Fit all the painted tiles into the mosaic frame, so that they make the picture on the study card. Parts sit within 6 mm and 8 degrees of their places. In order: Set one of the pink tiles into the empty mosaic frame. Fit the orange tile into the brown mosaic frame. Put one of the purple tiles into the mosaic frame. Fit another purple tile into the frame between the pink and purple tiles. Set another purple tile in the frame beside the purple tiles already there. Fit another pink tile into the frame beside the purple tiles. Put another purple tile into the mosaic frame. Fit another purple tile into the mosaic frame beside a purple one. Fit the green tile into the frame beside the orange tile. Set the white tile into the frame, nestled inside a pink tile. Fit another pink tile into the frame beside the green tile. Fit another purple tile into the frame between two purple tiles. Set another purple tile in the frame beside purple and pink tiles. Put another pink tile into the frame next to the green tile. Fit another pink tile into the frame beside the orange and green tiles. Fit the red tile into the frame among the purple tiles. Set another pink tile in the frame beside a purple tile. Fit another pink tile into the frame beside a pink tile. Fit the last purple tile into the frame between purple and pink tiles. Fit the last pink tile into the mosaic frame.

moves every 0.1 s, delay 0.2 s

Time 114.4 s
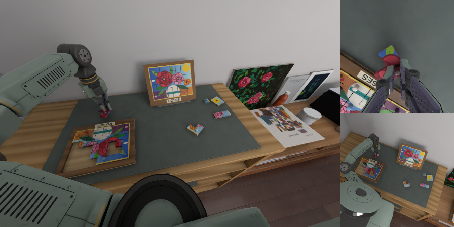C547 R421596352500600500570500572009e415545261

R509498477499535500500
R509499477499535499500
R509499477499536499500
R509500476499536500500
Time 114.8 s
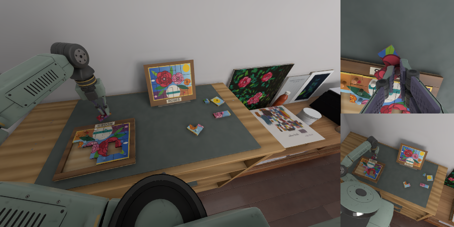C547 R425595342499600500596500528009e413548252

R509500477500536500500
R509499478500535500500e499506481
R509500477499535500500e501500480
R509500477499535500500e500504481
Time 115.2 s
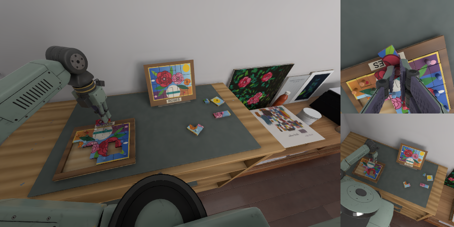C547 R429595332500600501597500474009e411552244

R509500477499535499500e502500479
R509501477499535499500e504496478
R510500477500536500500e503501478
R510501477500536500500e505498478
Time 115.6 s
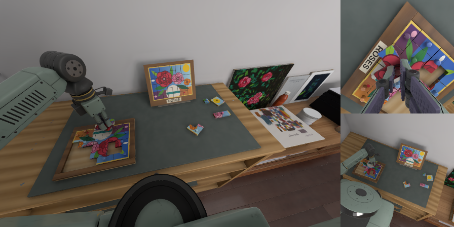C547 R433595322500600500571500429009e413552234

R509502477499535500500e504501479
R508501478499534500500e505500480
R508501479499532499500e505501480
R508501480499531499500e505501481
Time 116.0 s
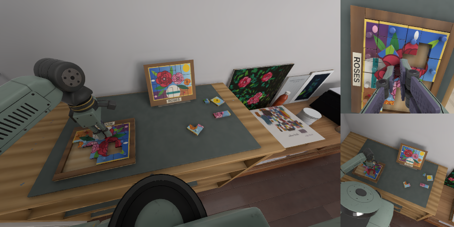C547 R437595312499600500525501403009e414552225

R507501482500528500500e507497481
R506503486500522500500e506498485
R504504491500515500500e503502492
R502506495500508500500e500506496
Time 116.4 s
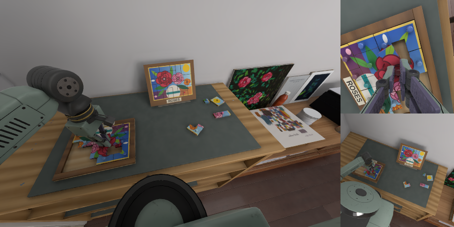C547 R440596303500600500481500402009e417552217

R501507498499503500500
hold
R500501500
hold
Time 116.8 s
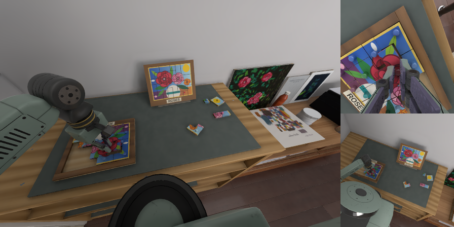C547 R441598302500600500471500404009e417554216

hold
hold
R500506500501502500500
R499511500501504500500
R499513500
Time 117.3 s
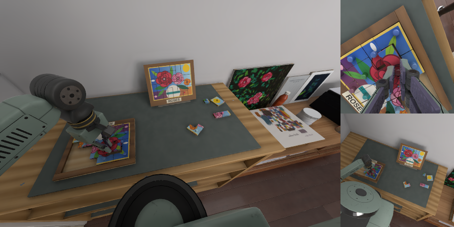C547 R441599301500600500470500405009e417554216

R500512501
R500508500
R500505500500500500510
R500503500500500500509
